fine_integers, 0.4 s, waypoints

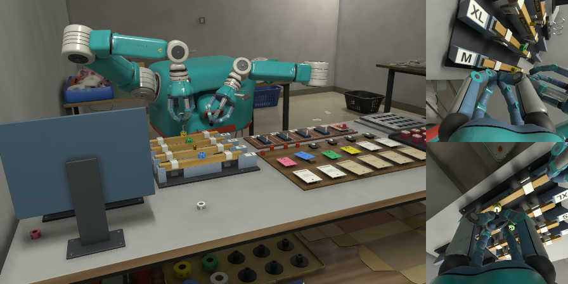R 324 -229 941, 0 0 -100, 100 4 0, 14, tips 0 -14 124, 14 0 123, 0 13 123, -14 0 123. L 328 -112 917, 21 -67 -71, 82 -27 50, 3, tips 0 8 122, 8 0 121, 0 -8 122, -8 0 122. Base. Camera 1358 -677 1241, -83 45 -33, 49 87 -4
32448,-22943,94111,-21733,-22650,-71,1372,0,-1364,12350,1386,0,12328,0,1348,12298,-1382,0,12324,32797,-11236,91743,20267,12268,-2354,262,0,770,12243,772,0,12117,0,-832,12182,-761,0,12185,0,0,0

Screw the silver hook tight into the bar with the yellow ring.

32528,-22908,94057,-24575,-19524,-52,1425,0,-1372,12350,1634,0,12414,0,1408,12324,-1314,0,12301,32801,-11224,91740,20266,12267,-2354,0,0,496,12113,621,0,12062,0,-594,12083,-436,0,12054,-3,-2,0
